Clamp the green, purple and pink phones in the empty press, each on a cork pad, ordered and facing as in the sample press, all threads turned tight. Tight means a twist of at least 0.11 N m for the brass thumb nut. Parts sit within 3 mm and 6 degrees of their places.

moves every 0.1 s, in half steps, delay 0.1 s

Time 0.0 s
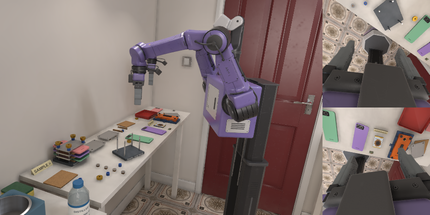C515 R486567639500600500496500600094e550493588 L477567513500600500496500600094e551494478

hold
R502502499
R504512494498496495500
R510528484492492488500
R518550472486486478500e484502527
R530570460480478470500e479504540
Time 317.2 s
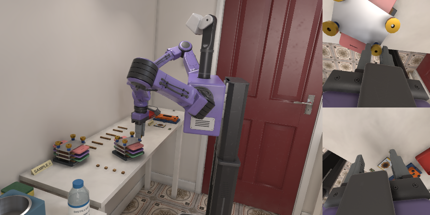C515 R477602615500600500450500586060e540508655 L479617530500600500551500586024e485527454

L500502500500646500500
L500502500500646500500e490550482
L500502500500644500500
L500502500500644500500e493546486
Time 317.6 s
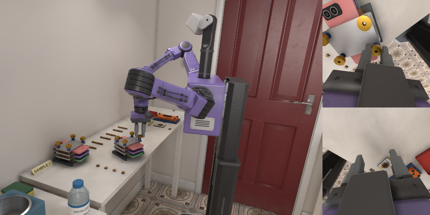C515 R477602615500600500450500586060e540508655 L479617530500600500598500518024e483535451

L500502500500644500500
L500502500500644500500e495542489
L500502500500646500500
L500502500500646500500e496544491
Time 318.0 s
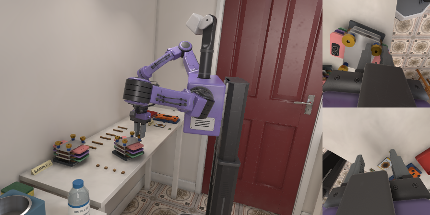C515 R477602615500600500450500586060e540508655 L479617530500600500579500439024e482542449

L500502500500646500500
L500502500500644500500e497542492
L500502500500644500500
L500502500500644500500e499540491
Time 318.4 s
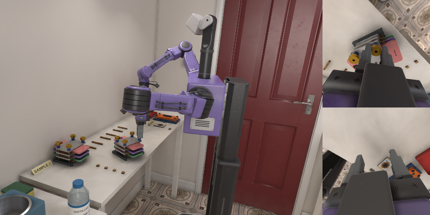C515 R477602615500600500450500586060e540508655 L479617530500600500507500400024e481549447

L500502500500646500500
L500502500500646500500e499542496
L500502500500646500500
L500502500500644500500e501538497
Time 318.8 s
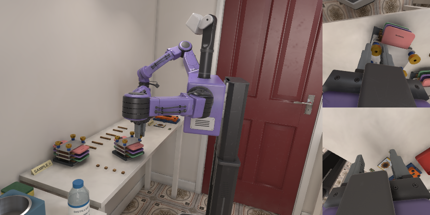C515 R477602615500600500450500586060e539508655 L479617530500600500430500429024e481555446

L500502500500638500500
L500502500500598500500
L500502500500554500500
hold
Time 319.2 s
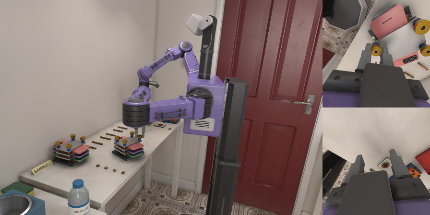C515 R477602615500600500450500586060e540509655 L479617530500600500400500498024e481560446

hold
hold
hold
L500502500500452500510e500494500
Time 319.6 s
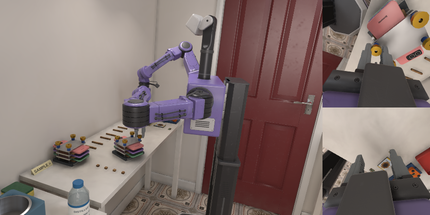C515 R477602615500600500450500586060e540509655 L479617530500600500400500507024e481560446

L500502500500404500500
L500500500500368500500e498474501
L500500500500358500500
L502498499500356500500
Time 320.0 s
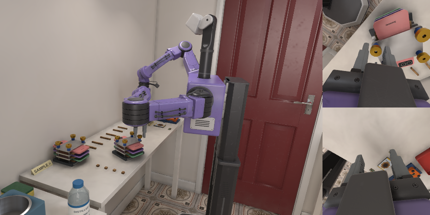C515 R477602615500600500450500586060e539508655 L479618530500600500406500466034e481558446

L500500500500356500500e500464500
L500498500500356500500
L500500500500354500500e501470504
L500498500500354500500
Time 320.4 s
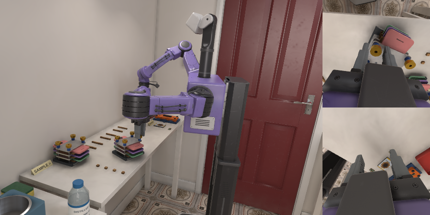C515 R477602615500600500450500586060e539507655 L479618530500600500463500407034e481552447

L501500502500354500500
L501500502500356500500e503460508
L500500500500356500500
L500500500500356500500e505464507
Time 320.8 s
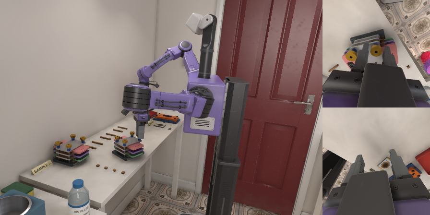C515 R477602615500600500450500586060e539508655 L479618530500600500535500406034e481545448

L500498500500354500500
L502500499500354500500e504466509
L500498500500354500500
L500500500500356500500e506462513
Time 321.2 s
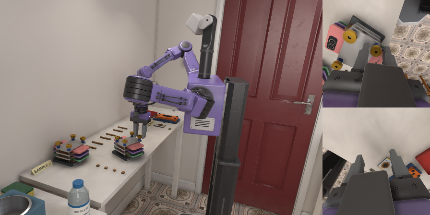C515 R477602615500600500450500586060e540508655 L479618530500600500593500464034e482539450

L500500500500356500500
L500500500500356500500e509458516
L500498500500356500500
L500498500500356500500e511456517
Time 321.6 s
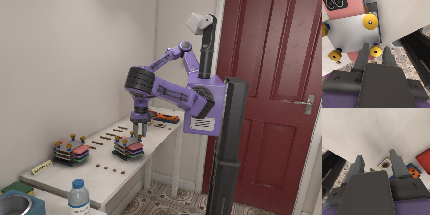C515 R477602615500600500450500586060e540508655 L479618530500600500583500555034e484532452

L499500498500354500500
L500500500502354499500e516452523
L500500500500354500500
L500500500500356500500e519450531
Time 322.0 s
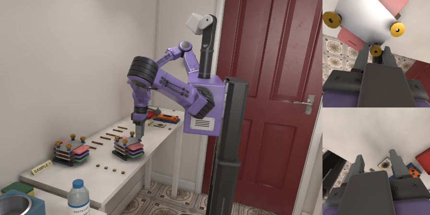C515 R477602615500600500450500586060e539508655 L479618530500600500514500599034e486524456

L500500500500364500500
L500498500500402500500
hold
L499500498500480500500
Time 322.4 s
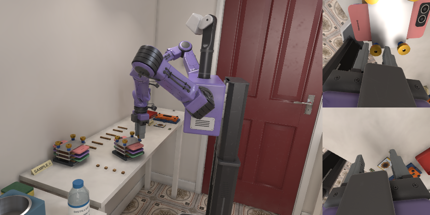C515 R477602615500600500450500586060e539508655 L479618530500600500441500581034e489515462

hold
hold
hold
L503500501500550500481e489524481
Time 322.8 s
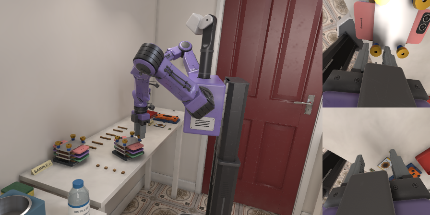C515 R477602615500600500450500586060e539508655 L479618530500600500434500575034e490514462

L503500501500600500500
L501500502502638499500e477556460
L501500502502650499500e477560463
L501500502500652500500
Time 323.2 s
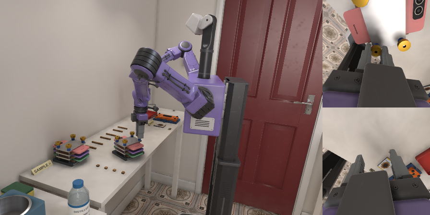C515 R476602615500600500450500586060e540508655 L479618530500600500472500596023e488519459

L503500501500652500500e483554468
L502500499500652500500
L502500499502652499500e488556472
L502500499502654499500
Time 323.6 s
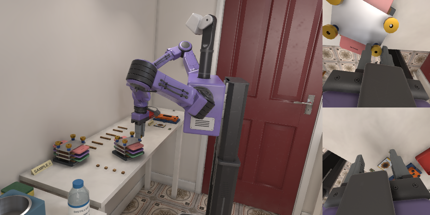C515 R477602615500600500450500586060e540508655 L479618530500600500556500583023e484528454

L502500499500652500500e489552481
L502500499500652500500
L502500499500652500500e493546486
L502500499500654500500e494546487
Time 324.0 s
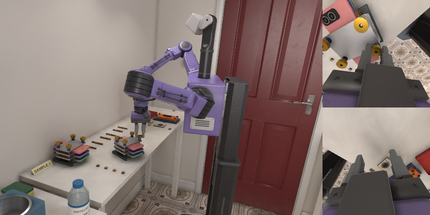C515 R477602615500600500450500586060e540508655 L479618530500600500600500508023e483536450

L500500500500654500500
L500500500500652500500e495544489
L500500500500652500500
L500500500500652500500e497542492
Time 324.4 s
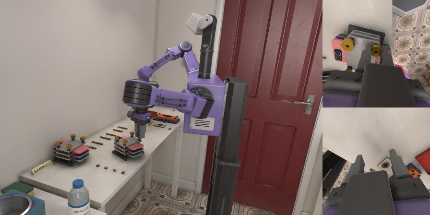C515 R477602615500600500450500586060e540508655 L479618530500600500576500436023e482544448

L500500500500654500500
L500500500500654500500e498542494
L500500500500652500500
L500500500500652500500e499540496
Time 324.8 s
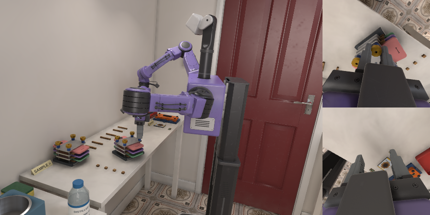C515 R477602615500600500450500586060e540508655 L479618530500600500487500401023e481550447

L500500500500652500500
L500500500500654500500e499540496
L500500500500646500500
L500500500500604500500
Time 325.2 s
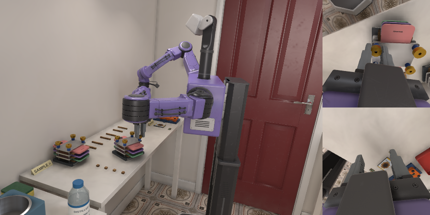C515 R477602615500600500450500586060e540508655 L479618530500600500415500447023e481557446

L500500500500558500500
hold
hold
hold
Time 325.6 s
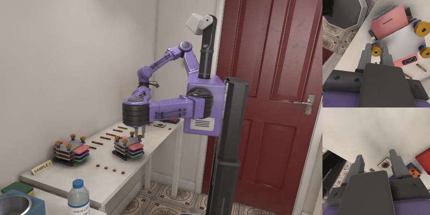C515 R477602615500600500450500586060e540508655 L479618530500600500401500490023e481559446

hold
L501500502500452500511e499494498
L501500502500406500500
L500500500500368500500e499472503
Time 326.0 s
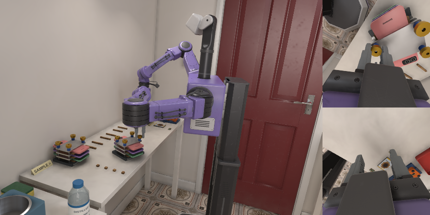C515 R477602615500600500450500586060e540508655 L479618530500600500401500485028e481559446

L500500500500358500500
L500498500500354500500e499470503
L500498500500354500500
L500500500500354500500
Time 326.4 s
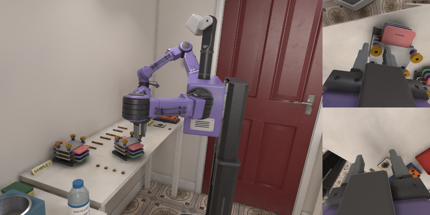C515 R477602615500600500450500586060e540508655 L479618530500600500441500419034e481554447

L500502500500352500500e501466502
L500500500500352500500
L502498499500354500500
L502498499500354500500e505462507
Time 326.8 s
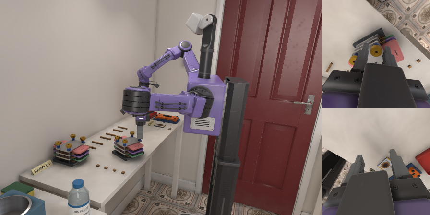C515 R477602615500600500450500586060e539508655 L479618530500600500512500401034e481548447

L502498499500354500500
L500500500500352500500e504464509
L500500500500352500500
L500500500500354500500e506458515
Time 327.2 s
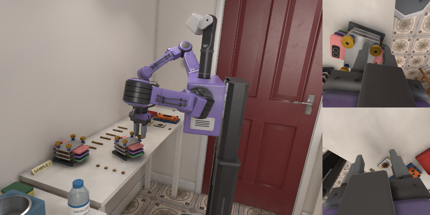C515 R477602615500600500450500586060e540508655 L480618530500600500588500453034e482541449

L500500500500354500500e506462515
L500498500500354500500
L500500500500352500500e509458516
L500500500500352500500
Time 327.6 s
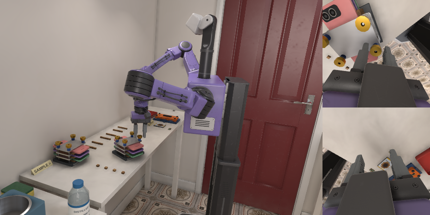C515 R477602615500600500450500586060e539508655 L479618530500600500597500526034e483534451

L500500500500354500500e512454521
L500498500500354500500
L500498500502362499500e515456521
L500500500502400499500
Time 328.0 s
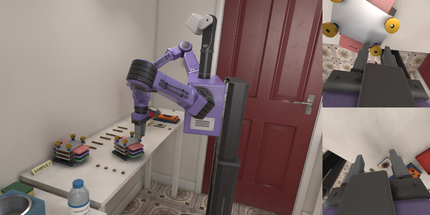C515 R477602615500600500450500586060e540508655 L480618530500600500534500594034e485526455

L500500500500446500500
L499500498500480500500
hold
hold
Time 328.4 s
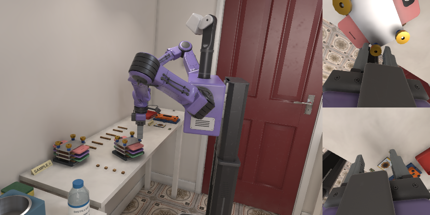C515 R477602615500600500450500586060e539508655 L479618530500600500491500600034e486522457

hold
L501500502500550500481e493520490
L501500502500598500500
L500500500500634500500e485548474
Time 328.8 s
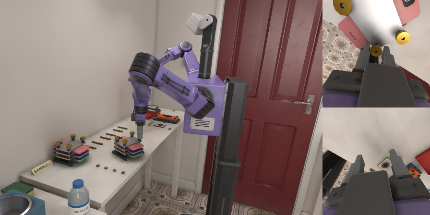C515 R477602615500600500450500586060e540508655 L479618530500600500496500600024e486522457

L500500500500640500500
L500500500500618500500e488544479
L500500500500588500500
L500500500500564500500
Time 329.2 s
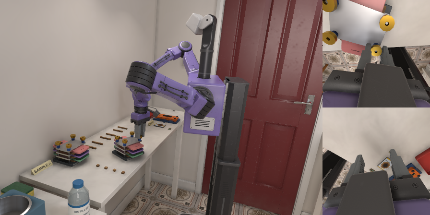C515 R477602615500600500450500586060e539508655 L479618530500600500565500576024e484530453

L500500500500554500500
L500500500500552500500
L500500500500552500500e495520493
L500500500500492500500
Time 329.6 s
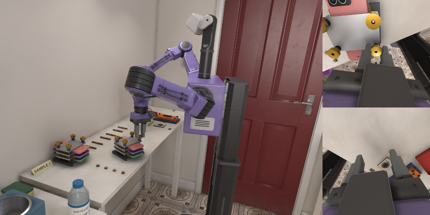C515 R477602615500600500450500586060e540508655 L479618530500600500587500549024e483533452

hold
hold
hold
hold
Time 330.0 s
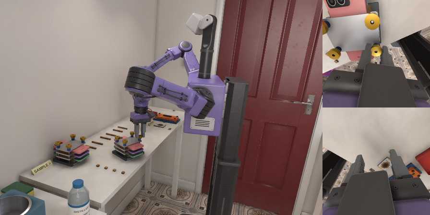C515 R477602615500600500450500586060e540508655 L479618530500600500586500550024e483533452

L500500500500518500500
L500500500500536500490
L500500500500538500500
hold
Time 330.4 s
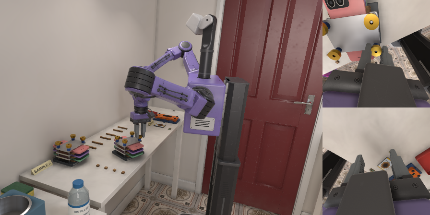C515 R477602615500600500450500586060e539508655 L479618530500600500588500548024e483533452

hold
hold
hold
hold
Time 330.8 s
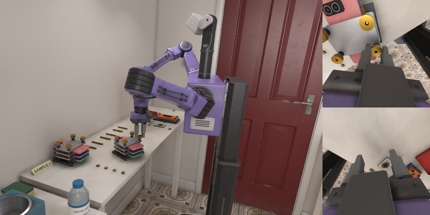C515 R477602615500600500450500586060e540508655 L479618530500600500593500537024e483533452

hold
L500500500500502500512
hold
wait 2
L500490500500476500500e503494498
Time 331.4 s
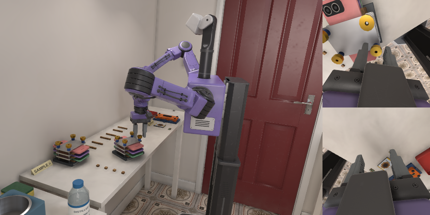C515 R477602615500600500450500586060e540508655 L479618530500600500593500536036e483533452

L500474500500430500500e513472501
L487466485500386500500e526456492
L467470462500362500500e536456475
L443480437500354500500e544468458
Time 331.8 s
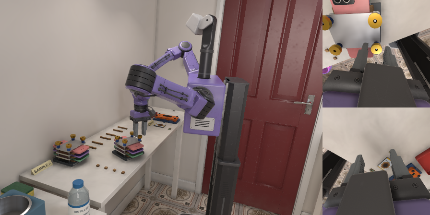C515 R477602615500600500450500586060e540508655 L479615530500600500577500563036e485530451

L429490420500354500500e545480452
L429498420500354500500e541482460
L440500434500354500500e535476476
L460500455500352500500e525468497
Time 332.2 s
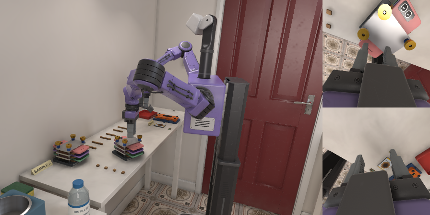C515 R477602615500600500450500586060e540508655 L468612518500600500503500600036e492525444

L477498477498352501500e519458514
L492498491498378501500e512460521
L498500497500424500500
L500500500500466500500
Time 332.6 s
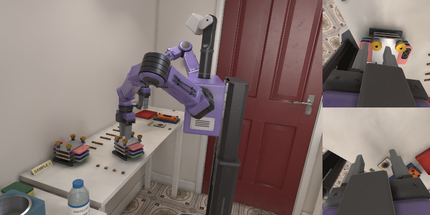C515 R477602615500600500450500586060e540508655 L463612512500600500428500570036e496520445

hold
L500500500
hold
hold
L500510500
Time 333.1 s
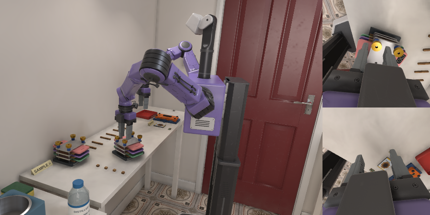C515 R477602615500600500450500586060e539508655 L463612512500600500419500558036e496518446

L499520503
L499526503
L498526501
L500518500
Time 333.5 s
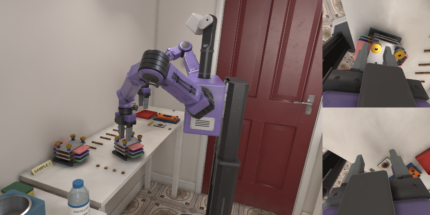C515 R477602615500600500450500586060e539508655 L463616513500600500419500558036e495519447

L500510500500508500479
L500504500500550500500e495522486
L500500500500596500500
L500500500500630500500e491546470
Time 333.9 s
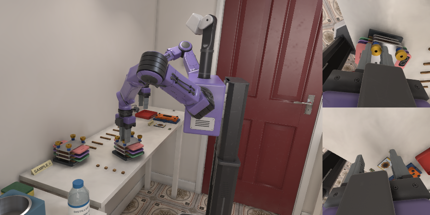C515 R477602615500600500450500586060e539508655 L463617513500600500423500564024e494520447

L500500500500646500500
L500500500500650500500e491550472
L500500500500652500500
L500500500500652500500e494546477
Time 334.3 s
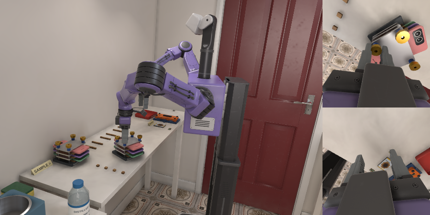C515 R477602615500600500450500586060e540508655 L463617512500600500503500600023e492527442

L500500500500650500500
L500500500500650500500e496542481
L500500500500650500500
L500500500500652500500
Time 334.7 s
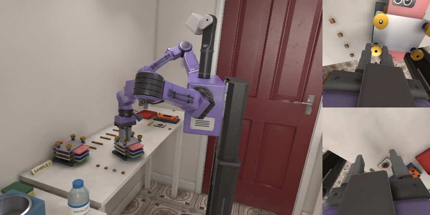C515 R477602615500600500450500586060e540508655 L463617512500600500579501561023e492534439

L501500502500652500500e498536487
L501500502500652500500
L501500502500652500500
L501500502500652500500e499530491
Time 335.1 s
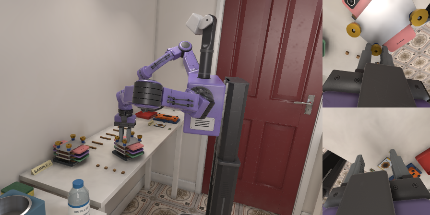C515 R477602615500600500450500586060e540508655 L463617512499600500597501478023e491540436

L501500502499652498500
L501500502499650498500e497530495
L501500502499650498500
L501500502500650500500e500530493
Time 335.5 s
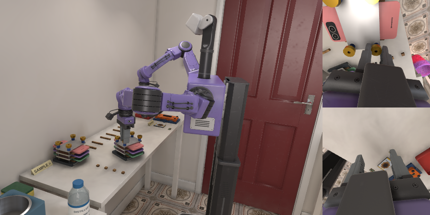C515 R477602615500600500450500586060e540508655 L463617512500600500545500411023e491545435

L501500502500652500500
L500500500500654500500
L500500500500460500500e499492503
hold
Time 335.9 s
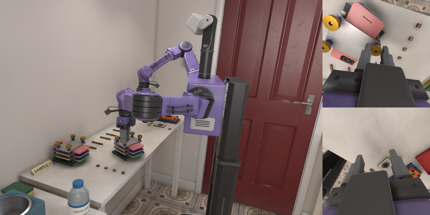C515 R477602615500600500450500586060e540508655 L463617512500600500463500407025e491549434

hold
hold
hold
L500500500500512500500
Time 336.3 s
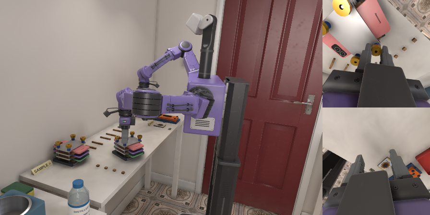C515 R477602615500600500450500586060e539508655 L463617513500600500507500400023e491548435

L500500500502532499500
L500500500502534499500
hold
hold
